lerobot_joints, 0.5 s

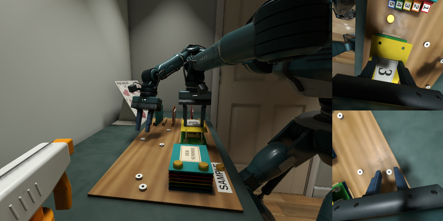R joints 95 38 -116 81 -74 47 -21, 571 -173 701, 20 32 -93, 84 -54 0, 31. L joints 84 -7 -95 80 85 -85 -20, 384 -130 724, 0 -1 -100, 95 -31 0, 50. Torso joints 218. Base. Camera 578 390 887, -17 -96 -21, -98 17 0
{"right_j1.pos": 94.6, "right_j2.pos": 38.2, "right_j3.pos": -116.0, "right_j4.pos": 81.3, "right_j5.pos": -74.0, "right_j6.pos": 46.9, "right_j7.pos": -21.0, "right_grip.pos": 28, "left_j1.pos": 83.7, "left_j2.pos": -7.1, "left_j3.pos": -94.5, "left_j4.pos": 80.2, "left_j5.pos": 84.7, "left_j6.pos": -84.6, "left_j7.pos": -20.1, "left_grip.pos": 45, "t1.pos": 218.1, "forward.pos": 0.0, "left.pos": 0.0, "turn_left.pos": 0.0}

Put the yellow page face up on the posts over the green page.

{"right_j1.pos": 93.7, "right_j2.pos": 38.0, "right_j3.pos": -116.1, "right_j4.pos": 80.8, "right_j5.pos": -74.2, "right_j6.pos": 46.2, "right_j7.pos": -21.3, "right_grip.pos": 28, "left_j1.pos": 81.5, "left_j2.pos": -7.7, "left_j3.pos": -98.3, "left_j4.pos": 78.4, "left_j5.pos": 83.3, "left_j6.pos": -80.7, "left_j7.pos": -20.6, "left_grip.pos": 55, "t1.pos": 216.8, "forward.pos": 0.0, "left.pos": 0.0, "turn_left.pos": 0.0}
